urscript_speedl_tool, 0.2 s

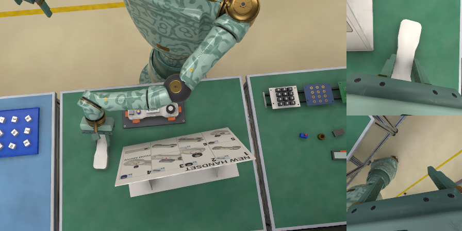R -482 841 596, 0 100 0, -91 0 41, 110. L -277 1076 165, -2 87 -50, -100 1 5, 41. Base. Camera 1100, 0 97 24, 100 0 0

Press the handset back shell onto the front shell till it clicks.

speedl(in_tool([0.000, 0.000, 0.000, 0.00, 0.00, 0.00]), a=5) # right
rq_move(0) # right
speedl(in_tool([0.034, -0.004, -0.056, 0.01, -0.01, 0.03]), a=5) # left
rq_move(183) # left
set_base([0.000, 0.000, 0.00])
